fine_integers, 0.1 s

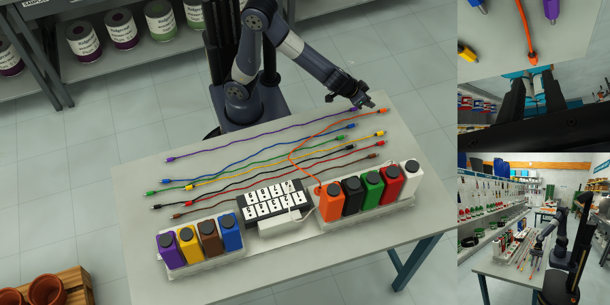R 287 420 81, 5 65 -75, -100 0 -7, 24. Base. Camera 1222 -237 1443, -55 7 -83, 27 96 -10
28719,41955,8081,-18119,17605,6084,2417,0,0,0

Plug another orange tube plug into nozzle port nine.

28678,42716,6460,-17105,18044,6791,2417,3,0,1
